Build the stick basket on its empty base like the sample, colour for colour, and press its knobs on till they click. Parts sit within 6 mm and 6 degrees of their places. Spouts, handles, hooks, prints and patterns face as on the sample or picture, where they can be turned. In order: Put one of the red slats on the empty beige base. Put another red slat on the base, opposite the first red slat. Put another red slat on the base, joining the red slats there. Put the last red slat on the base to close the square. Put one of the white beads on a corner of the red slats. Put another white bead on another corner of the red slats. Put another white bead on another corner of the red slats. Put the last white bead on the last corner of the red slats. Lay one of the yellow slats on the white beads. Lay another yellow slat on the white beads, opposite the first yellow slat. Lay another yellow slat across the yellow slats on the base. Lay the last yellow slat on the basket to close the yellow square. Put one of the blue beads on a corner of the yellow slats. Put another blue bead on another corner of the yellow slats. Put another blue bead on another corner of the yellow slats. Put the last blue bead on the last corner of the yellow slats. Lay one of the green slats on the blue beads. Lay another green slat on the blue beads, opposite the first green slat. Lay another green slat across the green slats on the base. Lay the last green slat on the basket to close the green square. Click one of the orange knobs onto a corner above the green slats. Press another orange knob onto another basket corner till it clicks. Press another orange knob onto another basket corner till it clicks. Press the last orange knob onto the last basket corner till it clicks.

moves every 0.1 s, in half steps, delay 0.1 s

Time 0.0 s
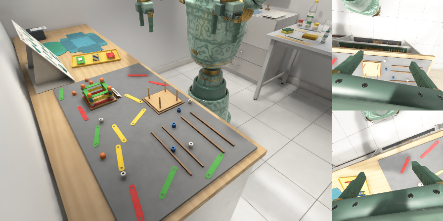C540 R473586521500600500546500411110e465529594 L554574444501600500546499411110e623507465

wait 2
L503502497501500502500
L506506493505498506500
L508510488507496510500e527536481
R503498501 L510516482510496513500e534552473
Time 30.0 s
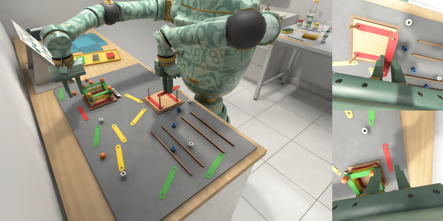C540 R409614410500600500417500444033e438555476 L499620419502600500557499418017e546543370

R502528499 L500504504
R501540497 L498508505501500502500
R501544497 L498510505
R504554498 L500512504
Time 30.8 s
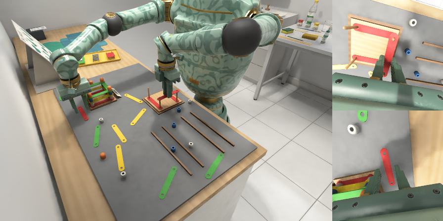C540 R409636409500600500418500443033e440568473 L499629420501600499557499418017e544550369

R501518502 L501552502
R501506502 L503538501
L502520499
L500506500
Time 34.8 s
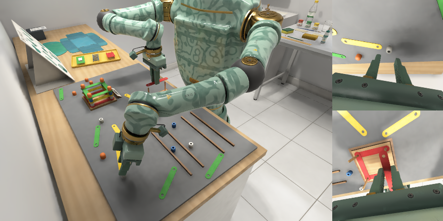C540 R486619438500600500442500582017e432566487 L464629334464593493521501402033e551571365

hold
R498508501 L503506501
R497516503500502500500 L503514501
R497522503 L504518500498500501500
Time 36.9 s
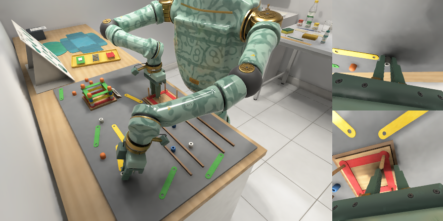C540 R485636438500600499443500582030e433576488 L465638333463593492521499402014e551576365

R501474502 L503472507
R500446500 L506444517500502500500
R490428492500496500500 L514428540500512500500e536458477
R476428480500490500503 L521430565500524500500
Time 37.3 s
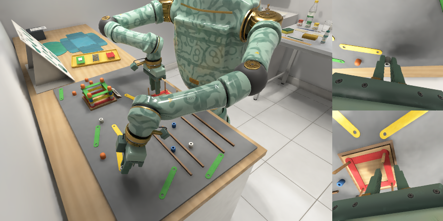C540 R484627438500600499442501582030e432571488 L466629337463593492518499402014e555571362

R452448463500488500500 L526444587502532499500
R435470448500486500500 L531460598501536497500
R425488442502486499500 L532474604501538497500
R422494439500486500500 L534484608502540499500
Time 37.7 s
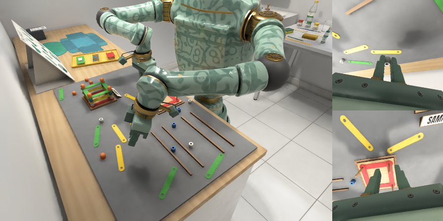C540 R472619428501600500434500575033e431563488 L472620357463593501493499400014e565566358

R422496439498486501500 L535490610502540499500
R423498438499486503500 L535496610502538499500e515494495
R423500438501486502500 L535500610501538497500
R424502440500486500500 L535500610501538497500
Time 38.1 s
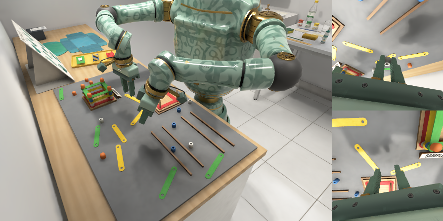C540 R456619415501600501427500568033e433561484 L479618379465593512467499406014e569565357

R422506441498486501500 L535502610502538499500
R424510440499486503500 L534502608502538499500
R427516441499486503500 L535502605502538499500
R434522447499488503500 L534500599499538498500
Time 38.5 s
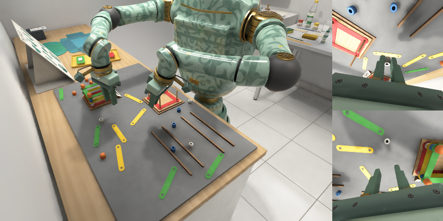C540 R440621402501600501420501560033e439561474 L486619401470593521443500418014e568566358

R449532462499488503500 L529500583499536498500
R469536475499488503500 L521500565502532499500
R486526489 L513500538502520499500
R496510495
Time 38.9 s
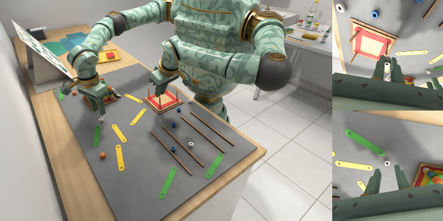C540 R432627396501600501416500554033e445565467 L491619415475593527426500432014e564566359

L502498504
hold
hold
R501500502
R501504502 L499504498
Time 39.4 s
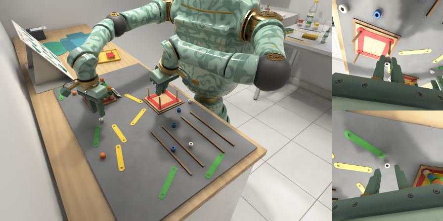C540 R432627396500600500416500554033e445565467 L491619415476593527426500433014e563566359

R502514499 L500510496
R504522498 L500518496
R504522498 L501524497
R502522499 L502534499
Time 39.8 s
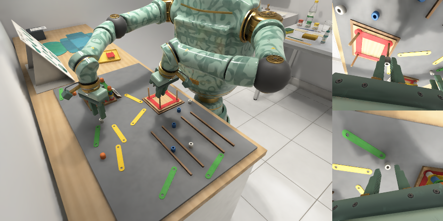C540 R432631395500600500416500554033e446567466 L491622414476593527426500433014e564569359

R500520500 L500546500
R500520500 L501554502
R500518500 L501550502
R501516502 L500536500
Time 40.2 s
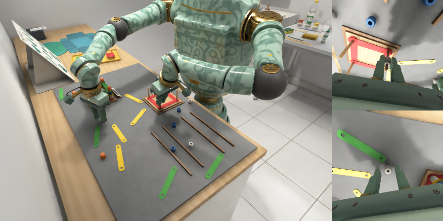C540 R432636395500600500416500554033e447570465 L491633414476593527426500433014e564575360

R501514502 L500518500
R501508502 L501506502
hold
R500500500
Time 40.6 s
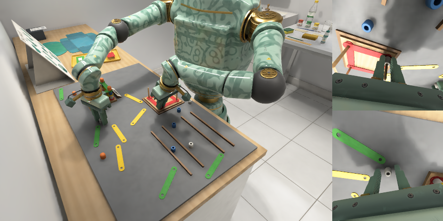C540 R432638395500600500416500554033e447571465 L491635414475593527426500433014e564577360

R500500500500500500476 L500502500499500498516
hold
hold
L501498502
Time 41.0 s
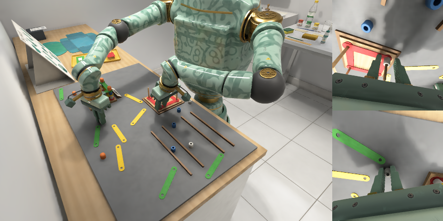C540 R432638395500600500416500554014e447571465 L491636414476593527426500433030e564577360

hold
R503498501500500500494
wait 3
R501480502 L501480502
R504462505 L503458501
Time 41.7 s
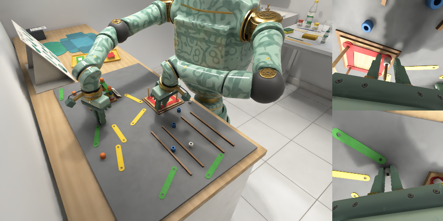C540 R432638395500600500416500554014e447570465 L491635414476593527426500433030e564576360

R515448513498496501500 L504440498
R526444523500494500500 L506434493500498500500
R536446530500492500500 L514448472497486497500
R543456536501492497500 L525470449495472494503
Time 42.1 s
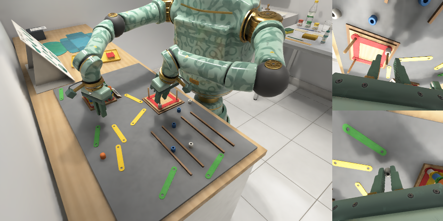C540 R436627398499600500415500552014e441563472 L491623413475593526427500431030e566568358

R550466541501492497500e472486539 L532488435494460492500
R553474544502492499500 L534496430493456490500
R554482546500492500500 L536500429492454488500
R554486546500492500500 L536502429494454487500
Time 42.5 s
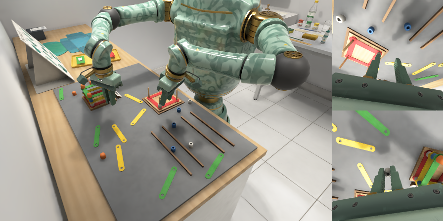C540 R446620407499600500411500547014e435560480 L498620399476596515450501413033e576562356

R554490546502492499500 L536502431494454487500
R556492545501492497500 L536502431496454486500
R557496547501492497500 L538504430496454486500
R557498547500492500500 L539506432498454486500
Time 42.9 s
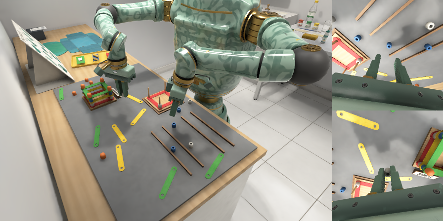C540 R457618416500600499409500541014e432559486 L506621384482598504482501402033e583559355

R557498547500492500500 L537506432499454487500
R557498547502492499500 L535510433500454487500
R554500546502492499500 L534514436500454487500
R550500543502492499500 L533520443502454486500
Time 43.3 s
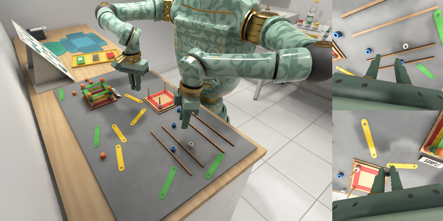C540 R469618426499600499407499536014e431559489 L513623369491600499516501401033e589558355

R543500536501492497500 L525524458503458488500
R532500527499492498500 L517526475504464489500
R518500516 L508518490502478495500
hold
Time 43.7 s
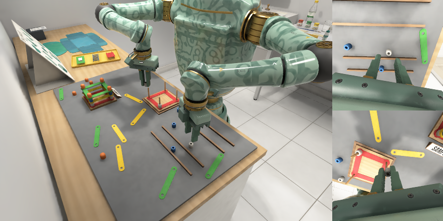C540 R477618433500600499405500530014e431560490 L518628361500600500544500410033e589559355

L500498500500498500500
hold
hold
R504506498502500499500
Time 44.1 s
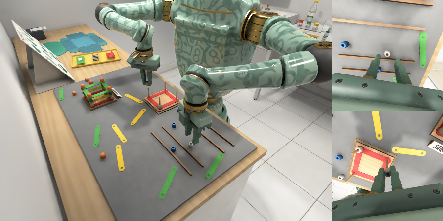C540 R477618433500600499405500530014e431560489 L518629361500600500546500411033e589558355

R505514498
R504522498
R501528502
R499540503
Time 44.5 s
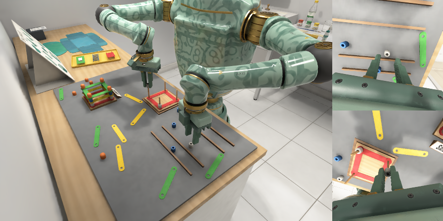C540 R478622433500600500405500530014e431562488 L518629361500600500546500411033e589558355

R501552502500500500500
R501552502
R501544502
R500528500
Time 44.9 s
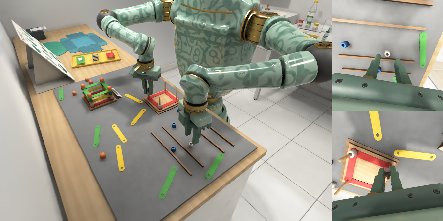C540 R478632433500600500405500530014e431569488 L518629361500600500546500411033e589558355

R500512500500500500516
hold
hold
hold
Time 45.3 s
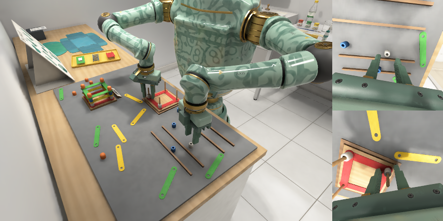C540 R478635433500600500405500531030e432570488 L518629361500600500546500411033e589558355

hold
hold
R502454499
R502408499500500500503
R501392502
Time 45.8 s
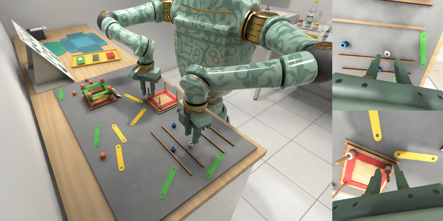C540 R478626432500600500405500530033e431564488 L518629361500600500546500411033e589558355

R501404502501500502500
R501440502
hold
hold
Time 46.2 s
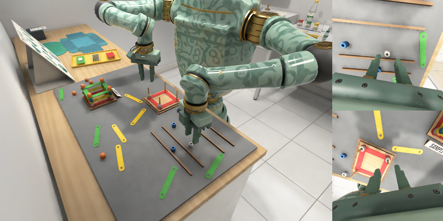C540 R478612433499600500405499530033e431556488 L518629361500600500546501411033e589558355

R500500500
hold
hold
L503518503
L504538505497500499500
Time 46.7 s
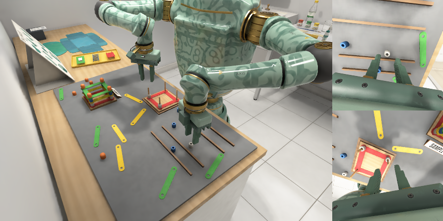C540 R478612433499600500405499530033e431556488 L518629361500600500546500411033e589559355

L503544503
L501538502
L501528502
L501516502
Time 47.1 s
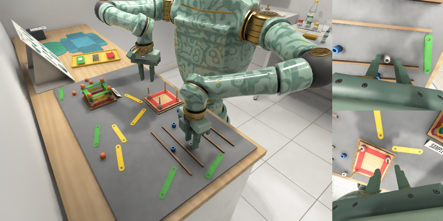C540 R478613433499600500405499530033e431556488 L519638362500600499546499411033e588563355

hold
hold
L500500500500500500476
hold
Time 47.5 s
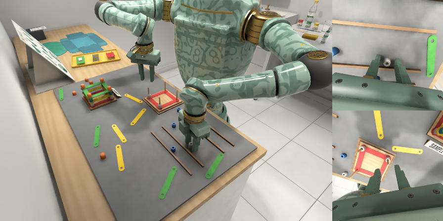C540 R478612433499600500405499530033e431556488 L519639362500600499545499411033e588564355

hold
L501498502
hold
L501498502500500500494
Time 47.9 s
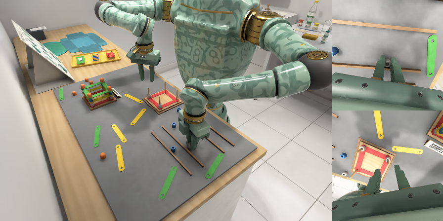C540 R478613433499600500405499530033e431556488 L519639362500600499545499411014e588564355

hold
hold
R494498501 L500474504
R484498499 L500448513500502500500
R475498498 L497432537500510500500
